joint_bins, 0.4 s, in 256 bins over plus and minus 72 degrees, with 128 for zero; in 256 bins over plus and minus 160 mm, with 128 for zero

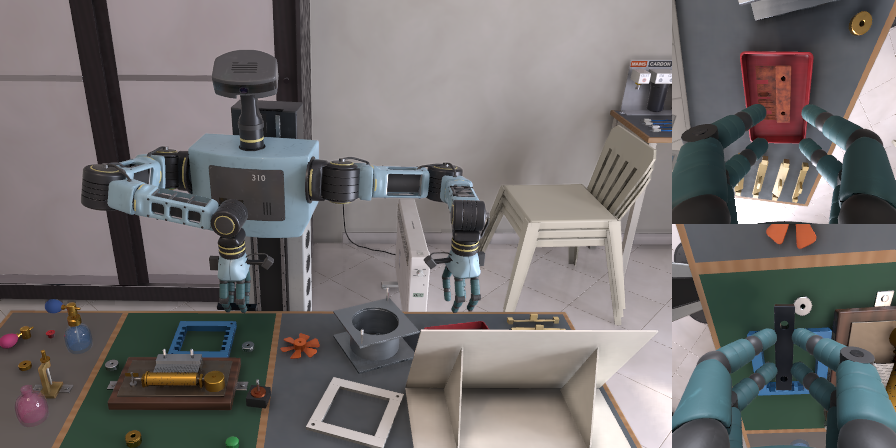R joints 104 11 -98 103 -78 81 -97, 365 43 912, -1 0 -100, 99 12 -1, 12, tips 18 -14 131, 19 15 131, -19 14 131, -19 -15 131. L joints 102 116 -92 111 88 -100 16, 275 551 920, 0 0 -100, -94 -35 0, 31, tips 19 23 131, 19 -24 131, -19 -23 131, -19 23 131. Torso joints 623. Base. Camera 1536 478 1733, -88 -15 -45, -17 99 0

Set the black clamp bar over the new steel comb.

125 138 126 109 127 132 97 0 128 128 128 128 128 128 128 128 128 128 128 128 128 128 128 128 128 128 128 71 128 128 128 128 128 128 128 128 128 128 128 128 128 128 128 128
